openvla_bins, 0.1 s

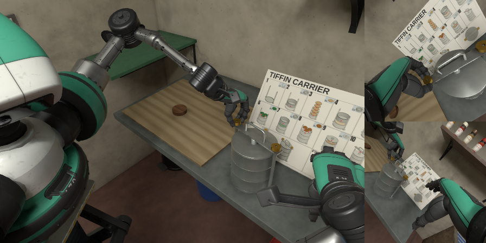R 265 128 498, 23 50 83, 30 -85 43, 96, tips 15 -12 123, 21 106 124, 4 106 125, -13 107 122, -28 104 102. L 174 -4 809, 13 77 62, -82 44 -38, 17, tips 18 -30 124, 24 -64 125, 6 -60 125, -10 -41 57, -22 -42 51. Base. Camera 706, -10 -79 -60

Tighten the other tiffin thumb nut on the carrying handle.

128 128 128 128 128 128 255 128 128 128 128 128 128 128 128 128 128 128 128 128 128 128 128 128 128 128 131 131 6 128 128 128 128 128 128 128 128 128 128 128 128 128 128 128 128 128 128
